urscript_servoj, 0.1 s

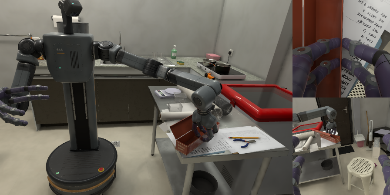R joints 28 10 -2 105 91 -84 50, 674 -16 288, 12 99 -7, 98 -13 -12, 151, tips 22 -87 176, 22 87 176, -22 87 176, -22 -87 176. L joints 66 57 -48 38 -137 96 9, 615 746 58, -21 31 -93, 82 58 1, 0, tips 22 8 175, 22 -9 176, -22 -8 175, -22 8 175. Torso joints 578. Camera 1365 287 613, -90 16 -40, 16 99 5
servoj([0.4889, 0.1708, -0.0268, 1.8259, 1.5964, -1.4611, 0.8774]) # right
rq_move(0) # right
set_thumb([0.022, -0.087, 0.176]) # right
set_index([0.022, 0.087, 0.176]) # right
set_middle([-0.022, 0.087, 0.176]) # right
set_ring([-0.022, -0.087, 0.176]) # right
servoj([1.1537, 0.9994, -0.8365, 0.6602, -2.3861, 1.6773, 0.1522]) # left
rq_move(255) # left
set_thumb([0.022, 0.008, 0.175]) # left
set_index([0.022, -0.009, 0.176]) # left
set_middle([-0.022, -0.008, 0.175]) # left
set_ring([-0.022, 0.008, 0.175]) # left
set_torso([0.578])

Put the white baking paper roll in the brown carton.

servoj([1.0898, 1.0652, -0.8339, 0.8017, -2.3276, 1.6813, 0.1164]) # left
set_thumb([0.022, -0.005, 0.169]) # left
set_index([0.022, 0.011, 0.166]) # left
set_middle([-0.022, 0.010, 0.166]) # left
set_ring([-0.022, -0.010, 0.166]) # left
